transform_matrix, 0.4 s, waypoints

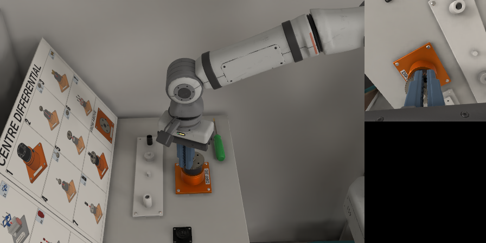R 597 -15 78, 0 0 -100, 92 -38 0, 5. Base. Camera 595 675 794, 1 -76 -65, -100 0 -2
matrix: 0.384 0.923 0.002 0.597 0.923 -0.384 -0.002 -0.015 -0.001 0.003 -1.000 0.078; gripper: 0.005
base: 0.000 0.000 0.000

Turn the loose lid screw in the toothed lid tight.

matrix: 0.830 0.557 0.003 0.600 0.557 -0.830 0.002 -0.017 0.004 0.000 -1.000 0.078; gripper: 0.000
